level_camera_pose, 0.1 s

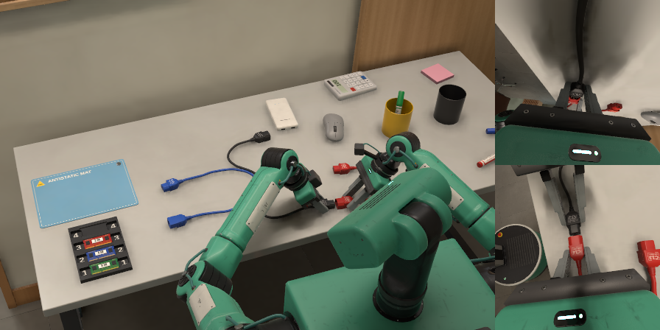R 284 1333 1286, -56 82 -11, -20 -1 98, 27. L 206 1333 1271, 56 82 11, -20 0 98, 27. Base. Camera 1349, 1 68 73, 100 -1 0
R571833572444582489480499598027 L551833568556582511480500598027 B500500500

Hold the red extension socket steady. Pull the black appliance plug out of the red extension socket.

R572834572444583489480499598000 L548833567556582511480500598000
